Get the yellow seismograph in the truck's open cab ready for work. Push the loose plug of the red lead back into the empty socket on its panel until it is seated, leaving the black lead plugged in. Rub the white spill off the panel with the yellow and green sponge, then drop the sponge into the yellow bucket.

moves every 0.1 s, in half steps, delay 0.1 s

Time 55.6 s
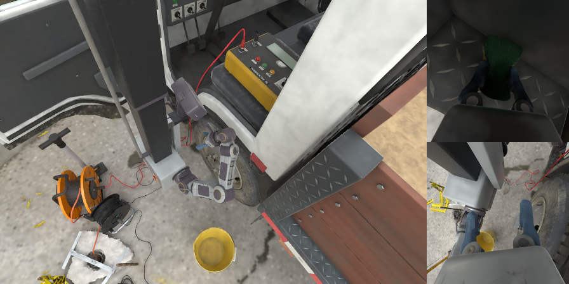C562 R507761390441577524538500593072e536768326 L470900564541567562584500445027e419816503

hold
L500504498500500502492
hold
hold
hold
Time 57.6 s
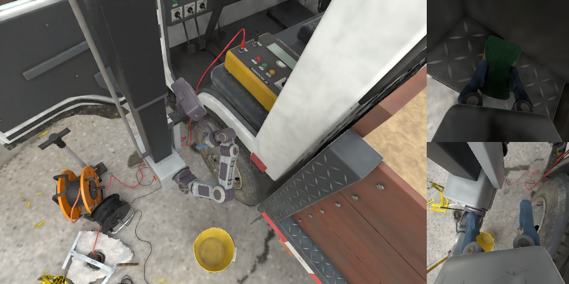C562 R507761390441577524538500593072e536768326 L463894557541566563584500446032e407813501

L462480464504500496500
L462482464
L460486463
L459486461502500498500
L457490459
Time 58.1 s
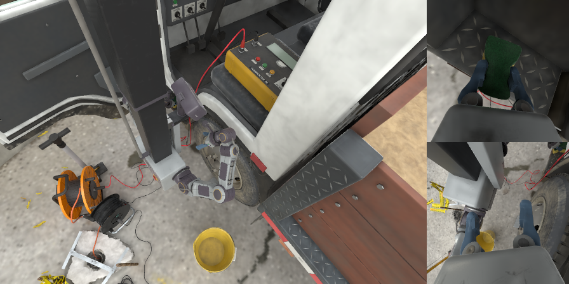C562 R507761390441577524538500593072e536768326 L456891550542564564584500446034e391816494

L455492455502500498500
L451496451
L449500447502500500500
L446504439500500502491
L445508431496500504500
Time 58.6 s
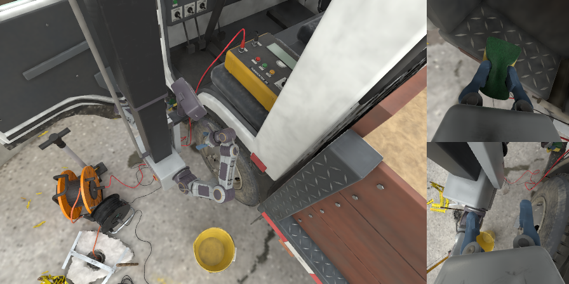C562 R507761390441577524538500593072e536768326 L447890541542564565584500446024e378824481

L455512423488504507500
L471512418479506509500
L497506420471510512500
L519494429463514512500
L534480436461518511508
